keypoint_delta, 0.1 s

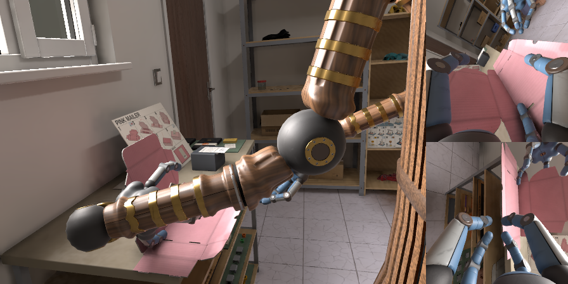R 114 417 929, -81 52 -29, -51 -35 79, 36, tips 0 -28 179, 27 0 178, 0 27 179, -28 0 179. L -143 353 781, 36 26 90, 89 20 -41, 162, tips 0 91 178, 90 0 179, 0 -91 179, -91 0 179. Base. Camera 454, -2 25 97, 100 8 0

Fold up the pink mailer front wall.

R499501500502501497497498504i500500500m500500500r499500500 L503510499498492503503504498t500500500i500500500m500500500r458506484 B500500500
